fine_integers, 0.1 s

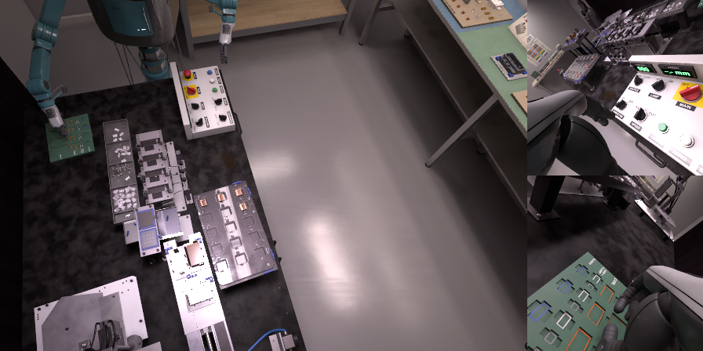R 646 -240 222, 0 0 -100, 92 40 0, 9, tips 17 29 105, 18 63 106, 6 44 73. L 259 468 412, 0 0 -100, -100 0 0, 96, tips 15 12 123, 21 -106 124, 4 -106 125. Base. Camera 1505 648 1634, -45 3 -89, -6 100 6
64563,-23956,22185,-17188,-26278,60,942,1745,2867,10543,1794,6266,10643,589,4351,7302,25880,46827,41203,22214,-22214,2,9600,1515,1198,12310,2120,-10566,12424,411,-10619,12530,0,0,0

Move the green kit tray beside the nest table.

64430,-23649,21485,-17188,-26278,61,1216,1723,2690,10641,1689,6577,10744,583,4365,7430,25880,46827,41203,22216,-22209,8,9600,1513,1197,12310,2123,-10566,12424,411,-10619,12530,-13,-10,0
